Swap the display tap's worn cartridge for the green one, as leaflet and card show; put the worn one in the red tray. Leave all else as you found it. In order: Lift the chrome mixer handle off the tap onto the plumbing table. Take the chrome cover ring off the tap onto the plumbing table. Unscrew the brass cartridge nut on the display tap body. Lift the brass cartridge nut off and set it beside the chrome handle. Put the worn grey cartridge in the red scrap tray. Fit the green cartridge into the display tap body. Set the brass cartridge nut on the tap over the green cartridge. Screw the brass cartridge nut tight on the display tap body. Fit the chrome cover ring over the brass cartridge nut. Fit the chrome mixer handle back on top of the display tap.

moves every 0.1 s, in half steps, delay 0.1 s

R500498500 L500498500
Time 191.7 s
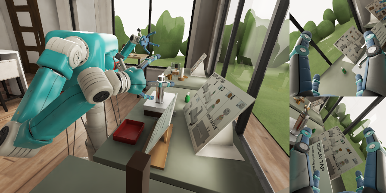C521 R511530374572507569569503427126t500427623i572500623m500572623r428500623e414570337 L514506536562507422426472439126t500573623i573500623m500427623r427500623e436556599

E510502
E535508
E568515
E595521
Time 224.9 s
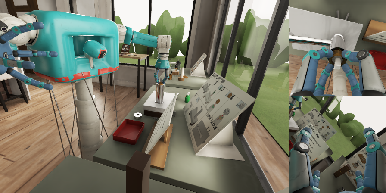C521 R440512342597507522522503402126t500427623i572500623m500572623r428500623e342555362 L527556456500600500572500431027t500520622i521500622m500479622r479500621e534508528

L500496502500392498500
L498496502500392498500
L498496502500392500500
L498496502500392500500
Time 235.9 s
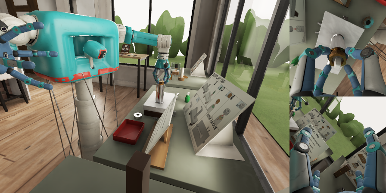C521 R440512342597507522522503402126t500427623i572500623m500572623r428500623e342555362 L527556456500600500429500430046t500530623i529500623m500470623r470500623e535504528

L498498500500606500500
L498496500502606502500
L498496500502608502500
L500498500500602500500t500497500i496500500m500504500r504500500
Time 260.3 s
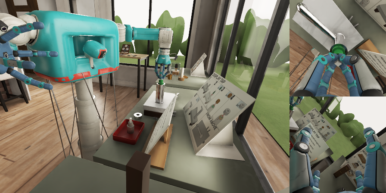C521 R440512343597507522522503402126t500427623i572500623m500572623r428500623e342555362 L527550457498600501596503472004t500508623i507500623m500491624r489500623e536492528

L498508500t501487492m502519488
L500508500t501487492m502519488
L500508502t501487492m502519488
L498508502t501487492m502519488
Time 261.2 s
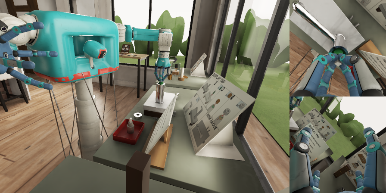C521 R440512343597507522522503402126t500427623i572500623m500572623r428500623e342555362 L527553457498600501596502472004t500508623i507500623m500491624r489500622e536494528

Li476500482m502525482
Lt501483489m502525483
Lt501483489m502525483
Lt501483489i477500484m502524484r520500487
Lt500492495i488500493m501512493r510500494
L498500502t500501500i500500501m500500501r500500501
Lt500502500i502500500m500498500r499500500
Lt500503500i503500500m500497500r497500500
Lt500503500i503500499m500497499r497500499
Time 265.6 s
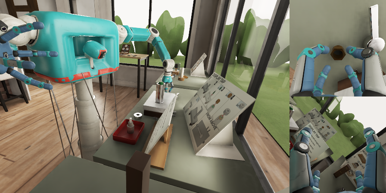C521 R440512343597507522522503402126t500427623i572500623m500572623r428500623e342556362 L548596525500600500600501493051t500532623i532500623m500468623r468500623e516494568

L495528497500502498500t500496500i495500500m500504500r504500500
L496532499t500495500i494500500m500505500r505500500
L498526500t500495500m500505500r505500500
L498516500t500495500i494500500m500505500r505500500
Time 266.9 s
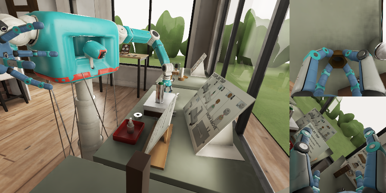C521 R440512343597507522522503402126t500427623i572500623m500572623r428500623e342556362 L547603524500600500600500492029t500521623i521500623m500479622r478500623e517499567

L500496500
L500488500
L498474498500498498500
L494448487498492488500
L489422471498486476500
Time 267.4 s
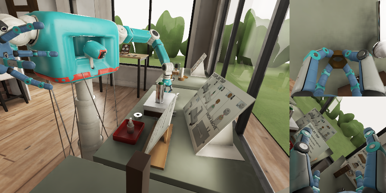C521 R440512343597507522522503402126t500427623i572500623m500572623r428500623e342556362 L547601524501600500600499493029t500521623i521500623m500479622r478500623e517497567

L485404456497480468500
L481396444492474463500t500476486i466500477m500532479r533500479
L480392440486468466500t500473484i463500473m500535475r536500475
L480392440479466471500t500471481i460500469m500538471r538500471
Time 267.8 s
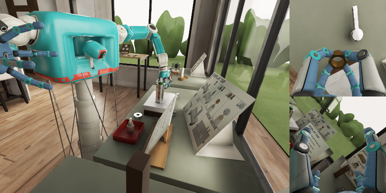C521 R440512343597507522522503402126t500427623i572500623m500572623r428500623e342556362 L544578514527596498596473511029t500521623i521500623m500479622r479500623e511485572

L480396438477466481500
L479400431474464492500
L477410419474464504500e524492476
L473424409476466516500e542504459
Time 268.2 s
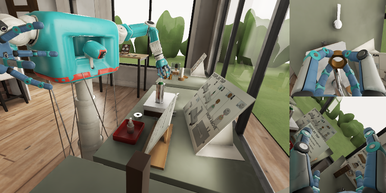C521 R440512343597507522522503402126t500427623i572500623m500572623r428500623e342556362 L540558501539592492587466537028t500521622i521500623m500479622r479500622e511481572

L472440399484466527500e564522431
L470456391491466534500e576534407
L471472383500470538500e578536382
L469488383506472539500
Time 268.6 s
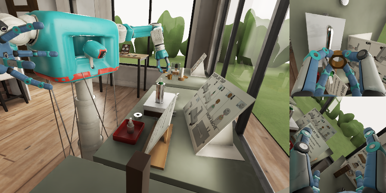C521 R440512343597507522522503402126t500427623i572500623m500572623r428500623e342555362 L534545479525596489577487562028t500521622i521500623m500479622r479500622e524485557

L472504401511478531500
L478516427512486522500
L487524460508492511500
L496528488t500474484i462500473m500536475r536500475
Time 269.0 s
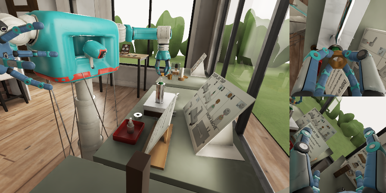C521 R440512342597507522521503402126t500427623i572500623m500572623r428500623e342555362 L528545458501600499567500574028t500521622i521500623m500479622r479500622e535492531

L498524502t500479489i469500481m501529483r529500483
L498516502
L498508500
L500502500
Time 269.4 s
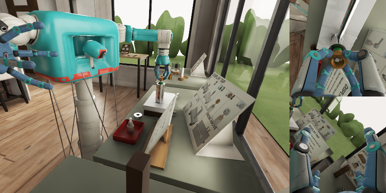C521 R440512343597507522522503402126t500427623i572500623m500572623r428500623e342555362 L527551456500600500566500575029t500521622i521500623m500479622r479500622e535495528

hold
hold
hold
L498500500
L496502503500500502500
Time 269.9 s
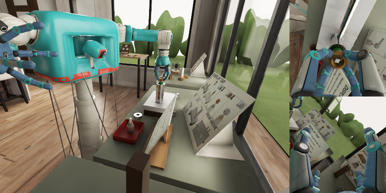C521 R440512343597507522522503402126t500427623i572500623m500572623r428500623e342555362 L527551456501600500566500575029t500521623i521500623m500479622r479500622e535496528

L496506503
L498508500
L498508500
L498508500
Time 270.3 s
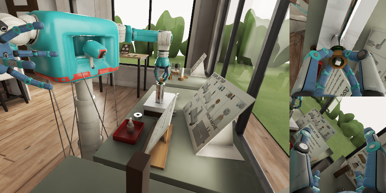C521 R440512343597507522522503402126t500427623i572500623m500572623r428500623e342555362 L527553456500600500566500575029t500521623i521500623m500479622r479500622e535497528

L498508500
L500508500
L500508500
L498508502
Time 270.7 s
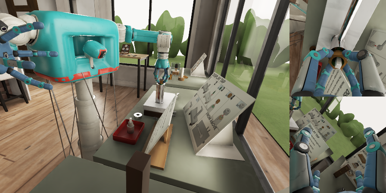C521 R440512343597507522522503402126t500427623i572500623m500572623r428500623e342555362 L527556456500600500566500575029t500521623i521500623m500479622r479500622e535498528

L498508502
Lt500477488i467501479m501531481r531501480
L498496502t500474484i463501473m501535475r536501474
Li463501473m501535475r536501474
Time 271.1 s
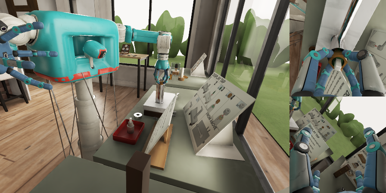C521 R440512343597507522522503402126t500427623i572500623m500572623r428500623e342555362 L527556456500600500566500575029t500521623i521500623m500479622r479500623e535499528

Li463501473m501535475r536501474
Li463501473m501535475r536501475
hold
hold
L498500502500516500500t500471481i460501469m501538471r538501470
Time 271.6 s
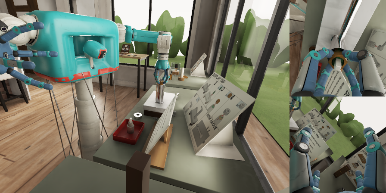C521 R440512342597507522522503402126t500427623i572500623m500572623r428500623e342555362 L527556456500600500566500575028t500521622i521500623m500479622r479500622e535499528

L498500502500536500500i460501469m501538471r538501470
L498500500500566500500i460501469m501538471r538501470
L498500500500594500500t500472482r538501471
L498500500500606502500
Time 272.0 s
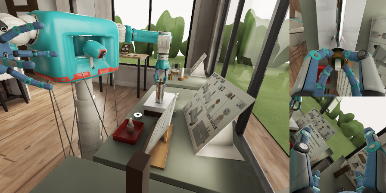C521 R440512343597507522522503402126t500427623i572500623m500572623r428500623e342555362 L527557456500600500589500545028t500521622i521500623m500479622r479500622e535498528

L498500500502608502500
L496500501502608500500
L496500501500608500500
L496500501500608502500
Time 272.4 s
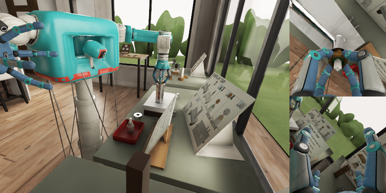C521 R440512343597507522522503402126t500427623i572500623m500572623r428500623e342555362 L527557456500600501594500466028t500521622i521500623m500479622r479500622e535498527

L496500501500608502500
L496500501500608502500e500494500
L496500501502608502500
L496500501502610502500
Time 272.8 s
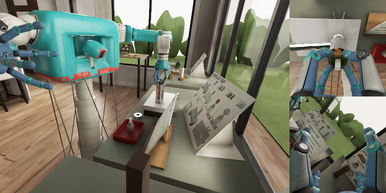C521 R440512343597507522522503402126t500427623i572500623m500572623r428500623e342555362 L527557456501600500539500408028t500521622i521500623m500479622r479500622e535497528

L496500501500608502500
L496500501500608502500
L496500501502608502500
L496500501502608502500
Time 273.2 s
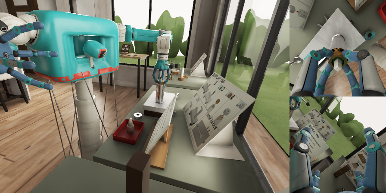C521 R440512343597507522522503402126t500427623i572500623m500572623r428500623e342555362 L527557456501600500460500408028t500521622i521500623m500479622r479500622e535496528

L496500503502608502500e500494502
L496500503502608502500
L496500503502610502500
L496500503502608502500
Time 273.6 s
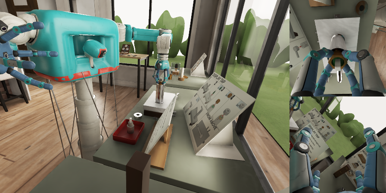C521 R440512342597507522522503402126t500427623i572500623m500572623r428500623e342555363 L527557456501600500406501467028t500521622i521500623m500479622r479500622e536495527

L496500503502608502500
L496500503502608500500
L496500503502608500500
L496500503502610502500
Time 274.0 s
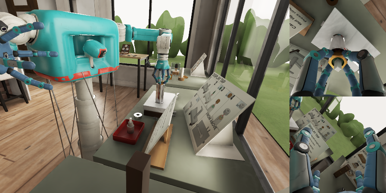C521 R440512342597507522522503402126t500427623i572500623m500572623r428500623e342555363 L527557456501600500412501547028t500521622i521500623m500479622r479500622e536494528

L498500502502604502500
L498500502500582500500e500494502
L498500502500556500500i461501470m501538471r538501471
L498500502502528500500i461501470m501538471r538501471
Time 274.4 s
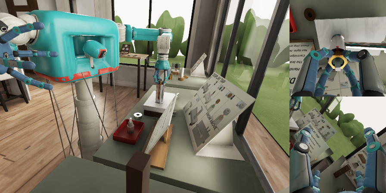C521 R440512343597507522522503402126t500427623i572500623m500572623r428500623e342555362 L527557456500600499461501592028t500521622i521500623m500479622r479500622e536493528

Li460501469m501538471
Li460501469m501538471
Li460501470m501538471r538501471
L498500502500500500500t500478488i468501480m501531481r531501480
Lt500492497i488500495m501512495r512500495
L498498502t500501500i501500500m500499500r499500500
L496496503t500502500i502500500m500498500r498500500
L496496503500496498500t500503500i503500500m500497500r498500500
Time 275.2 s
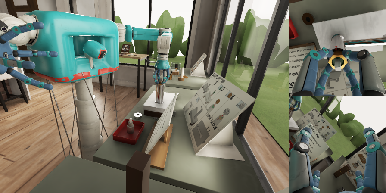C521 R440512342597507522522503402126t500427623i572500623m500572623r428500623e342555362 L527557456500600499469500595030t500522623i522500623m500478623r478500623e536493528

L498496502500486498500t500504500i503500500m500497500r497500500
L500496500500470500500t500506500i507500500m500495500r495500500
L500498500500438500500i506500500m500494500
L500498500500408500500i504500500m500496500
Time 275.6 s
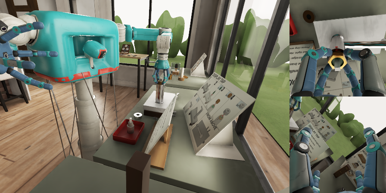C521 R440512343597507522522503402126t500427623i572500623m500572623r428500623e342555362 L527556456500600500458500591039t500527623i525500623m500474623r474500623e536493528

L498496500500396498500m500498500
L498496500500392498500e500500502
L498498500498390498500
L500498500498390498500
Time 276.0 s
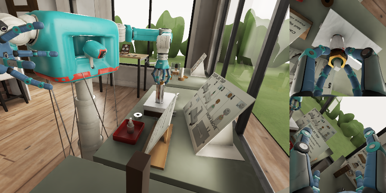C521 R440512343597507522522503402126t500427623i572500623m500572623r428500623e342555362 L526556456500600500407500537046t500529623i529500623m500470623r471500623e536494527

L500498500500392498500e500502502
Re499502496 L500496500500392498500
L498498502498390500500e500498500
L498498502498390500500
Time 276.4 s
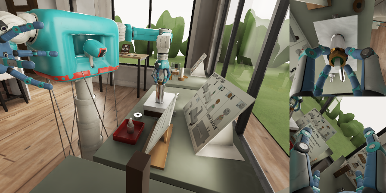C521 R440512343597507522522503402126t500427623i572500623m500572623r428500623e342555363 L527556456501600500410501457046t500529623i529500623m500470623r471500623e536495527

L500494500500392498500
L498498500500392498500
L498498500500392498500
L500498500500392498500
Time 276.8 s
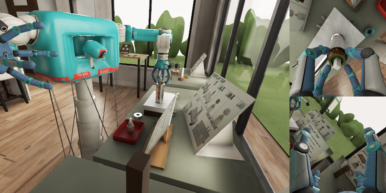C521 R440512343597507522522503402126t500427623i572500623m500572623r428500623e342555362 L527556456500600501472501404046t500529623i529500623m500470623r471500623e536495527

L500498500498390498500
L498498500498390498500
L498496502500392500500e500500500
L498496500500392500500
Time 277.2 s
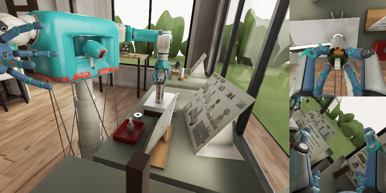C521 R440512343597507522522503402126t500427623i572500623m500572623r428500623e342555362 L527556456500600500552500414046t500529623i529500623m500470623r471500623e535496527

L500498500500390498500
L500498500500390498500
L500498500498392498500
L498498500498392498500e500498500
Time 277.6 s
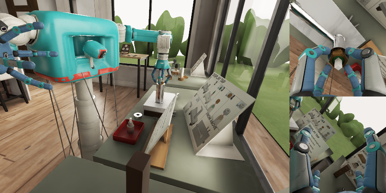C521 R440512343597507522522503402126t500427623i572500623m500572623r428500623e342555362 L527556456500600501598500481046t500529623i529500623m500470623r471500623e535497527

L498496502500392500500
L498496500500396500500t500497500i496500500m500504500r504500500
L500498500500422498500t500489500i489500500m500511500r511500500
L500498502500452498500t500492498i486500496m500514496r513500496
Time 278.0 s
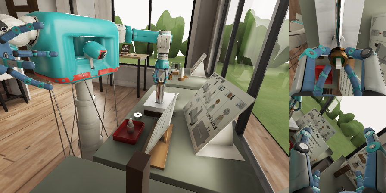C521 R440512342597507522522503402126t500427623i572500623m500572623r428500623e342556362 L527556456500600500582500558045t500529623i529500623m500470623r471500623e535497528

L498496500500476500500t500499500i497500500m500502500r502500500
L498498500500496500500t500498499i496500498m500503499r505500498
L498496500500516500500t500482493i476500488m500523489r525500488
L498496500500536500500t500470482i461500471m500539472r541500471
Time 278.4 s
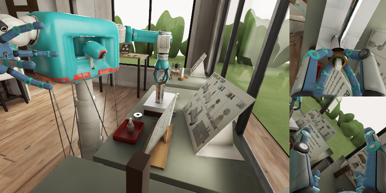C521 R440512342597507522522503402126t500427623i572500623m500572623r428500623e342556362 L527556456500600500567500574034t500524623i522500623m500477623r476500623e535498528

L498496500500566502500t500466475i456500460m500543461r546500459
L498496500500594502500i457500461m500542462r545500460
L498496500500604500500
L496496501500608500500r544500461
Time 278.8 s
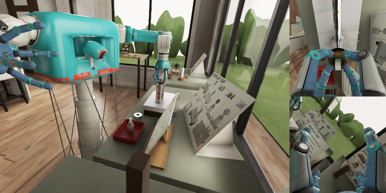C521 R440512343597507522522503402126t500427623i572500623m500572623r428500623e342556362 L527556456500600500594500535028t500521622i520500622m500480622r478500622e535498528

L496496501500608502500t500468476
L496496501502608502500e500492500
Re501498506 L496496501502608500500
L496496501500608502500
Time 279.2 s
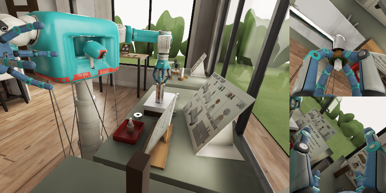C521 R440512342597507522522503402126t500427623i572500623m500572623r428500623e342555362 L527556456500600501590500456027t500521622i520500622m500480622r478500622e535497528

L496496501500608502500
L496496501502610502500e501488496
L494496501502610502500
L494496501500608502500
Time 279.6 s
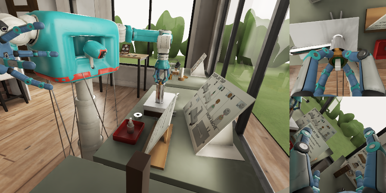C521 R440512343597507522522503402126t500427623i572500623m500572623r428500623e342556362 L527556456500600500529500404027t500521622i520500622m500480622r478500622e536496527

L494496501500608502500
L494496501502608500500
L494496503502608500500
L496496503502608502500
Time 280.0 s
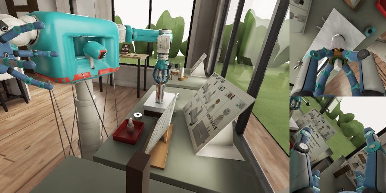C521 R440512343597507522522503402126t500427623i572500623m500572623r428500623e342556362 L527557456501600500450501414027t500521622i520500622m500480622r478500622e536495527

L496496503502606502500
L496496503502608502500
L496496503502608502500e500492502
L496496503502608500500
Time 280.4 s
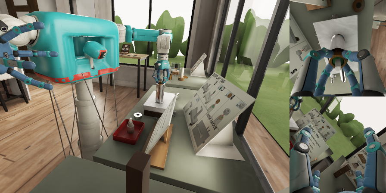C521 R440512342597507522522503402126t500427623i572500623m500572623r428500623e342556362 L527557456500600500402500478027t500521621i520500622m500480622r478500622e536495527

L496496503500608500500
L496496503500608502500
L496496503502608502500
L498496502502604500500
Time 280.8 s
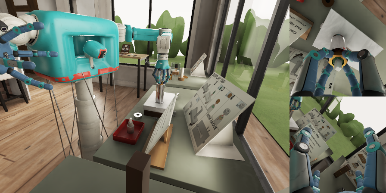C521 R440512343597507522522503402126t500427623i572500623m500572623r428500623e342555362 L527557456500600499417500556027t500521621i520500622m500480622r478500622e536494528

L498496502502582500500
L498496502500554500500
L498496502500528500500
hold
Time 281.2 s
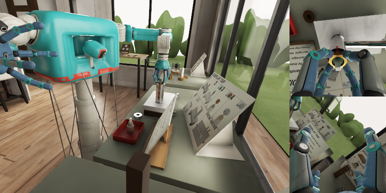C521 R440512342597507522522503402126t500427623i572500623m500572623r428500623e342555362 L527557456500600499465500594027t500521622i520500622m500480622r478500622e536494528

hold
L498494502t500474484i464501474m500536474r537501473
Lt500491496i486500494m500514494r515500494
Lt500501500i501500500m500499500r499500500
L498494502500496500500t500502500i502500500m500498500r498500500
L498494502500486500500t500503500i503500500m500497500r498500500
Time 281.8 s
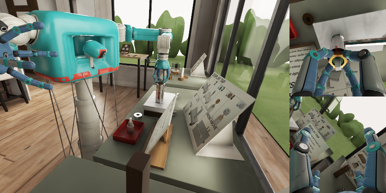C521 R440512342597507522522503402126t500427623i572500623m500572623r428500623e342555362 L527556456500600499469500595030t500522622i521500623m500478622r477500623e536494528

L500496502500472498500t500503500i503500500m500497500r497500500
L500498500500440498500t500506500i506500500m500495500r495500500e502492498
Re500500500 L498498500500408500500t500504501m500494500
L498496500500394500500t500503501
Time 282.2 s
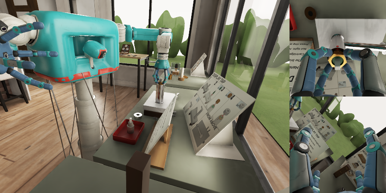C521 R440512343597507522522503402126t500427623i572500623m500572623r428500623e342556362 L527556456501600499446501584039t500526622i525500623m500474623r473500623e536493527

L500496500498390498500m500498500
L498500502498390498500
L498498500500392498500t500501500
L500498500500392500500
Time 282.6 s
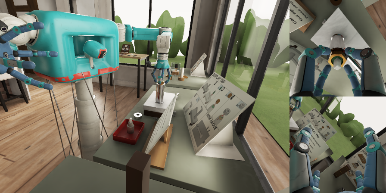C521 R440512343597507522522503402126t500427623i572500623m500572623r428500623e342555362 L527556456501600500401501517046t500529623i529500623m500470623r470500623e536493527

L500498500498390500500
L498498502498390498500i501500500
L498496502500392498500
L500496500500392498500
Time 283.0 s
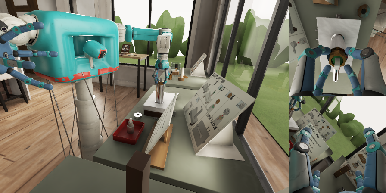C521 R440512343597507522522503402126t500427623i572500623m500572623r428500623e342555362 L527556456500600500421500439046t500530623i529500623m500470623r470500623e536494528

L500498500500390498500
L498498500498390498500
L498498500498392498500
L500498500500392500500e500500502
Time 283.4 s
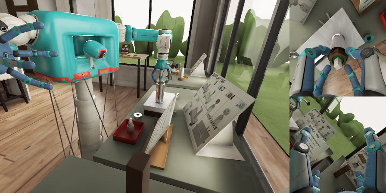C521 R440512343597507522522503402126t500427623i572500623m500572623r428500623e342555362 L527556456501600500491500400046t500530623i530500623m500470623r470500623e536495527

L500498500500390500500
L498498500500390498500
L498498500500392498500
L498496500498392498500
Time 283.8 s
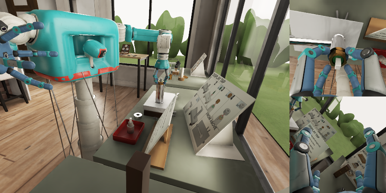C521 R440512343597507522522503402126t500427623i572500623m500572623r428500623e342555363 L527556456500600501568501427046t500530623i530500623m500470623r470500623e535496527

L500496500498390498500e500498502
L500498502500390500500
L500496500500392500500
L498496500500392498500
